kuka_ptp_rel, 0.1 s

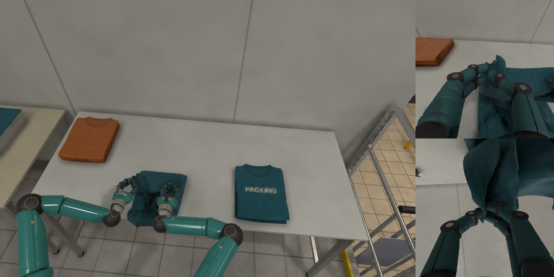R joints 112 59 -84 122 15 -84 9, 640 -96 176, 96 1 -28, -2 100 -1, 0, tips 0 -10 146, 12 9 146, -12 6 147. L joints 132 59 -110 123 -161 78 27, 638 109 180, 96 -1 -28, -1 -100 1, 0, tips 0 12 144, 12 -1 146, -12 -2 145. Torso joints 377. Base. Camera -56 -301 1332, 67 4 -74, 10 -99 4

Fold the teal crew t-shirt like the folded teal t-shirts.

R: PTP_REL {A1 -0.04, A2 -0.06, A3 -0.03, A4 -0.23, A5 0.01, A6 0.19, A7 -0.03}
R: GRIP(0.0)
L: PTP_REL {A1 -0.08, A2 -0.04, A3 -0.02, A4 -0.22, A5 -0.01, A6 -0.20, A7 -0.02}
